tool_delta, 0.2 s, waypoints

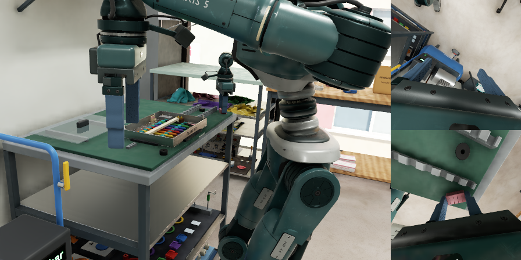R 134 379 1525, 0 100 1, -17 -1 98, 41. L -97 162 519, 0 100 0, -1 0 -100, 110. Base. Camera 1251, 1 30 95, 100 -4 0

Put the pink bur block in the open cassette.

R500500500500500500489 L500500500
